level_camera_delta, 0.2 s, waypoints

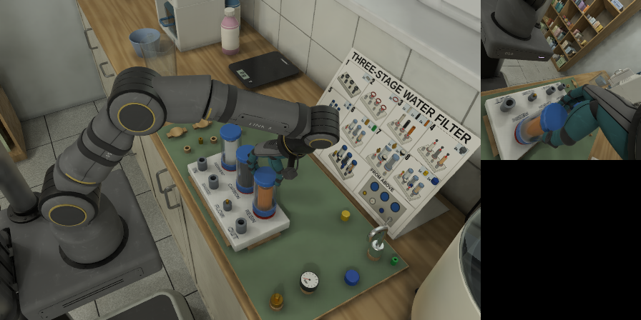R 52 649 573, 1 100 -2, -77 2 63, 48, tips 12 7 104, 18 68 105, 3 69 105. Base. Camera 822, 0 72 69, 100 1 0

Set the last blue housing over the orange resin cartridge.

R502500501500567500485t503518498i499488499m500493499 B500500500
